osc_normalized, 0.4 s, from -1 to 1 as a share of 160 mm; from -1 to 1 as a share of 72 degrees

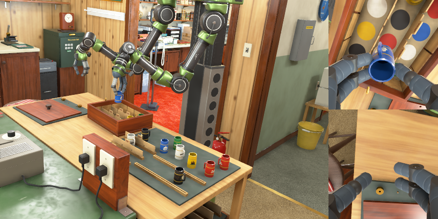R 555 -434 168, 0 0 -100, -44 90 0, 30, tips 0 -24 146, 12 23 147, -12 23 147. L 514 10 167, 0 1 -100, 88 48 0, 27, tips 0 22 145, 12 -23 147, -12 -22 147. Base. Camera 1301 1477 675, -57 -75 -34, -81 58 9

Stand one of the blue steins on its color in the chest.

[0.000, -0.002, -0.001, 0.000, 0.000, 0.000, 0.52, 0.000, 0.000, 0.000, 0.000, 0.000, 0.000, 0.000, 0.000, 0.000, 0.091, -0.285, 0.013, -0.003, 0.002, -0.050, 0.81, 0.000, 0.000, 0.000, 0.000, 0.000, 0.000, 0.000, 0.000, 0.000, 0.000, 0.000, 0.000]
